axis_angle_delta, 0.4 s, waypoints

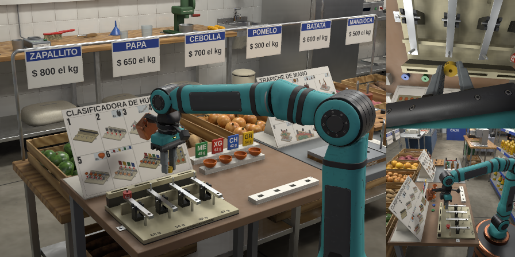R 573 263 114, 0 0 -100, -43 90 0, 25. Camera -842 872 767, 85 -42 -32, -44 -90 0

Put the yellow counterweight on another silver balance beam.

position: -2.6 7.2 -0.7; rotation: 0.15 0.17 -0.97 2.2; gripper: 1.5
